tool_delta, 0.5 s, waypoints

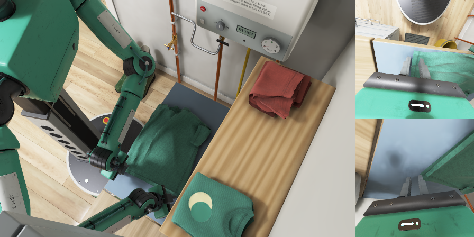R -88 1214 184, 47 87 13, -28 0 96, 20. L -298 1215 318, 11 99 8, 51 -13 85, 24. Base. Camera 2142, -6 91 40, 100 6 0

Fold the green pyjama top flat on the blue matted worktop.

R506496477497509494512 L498497481508499500510 B500500500
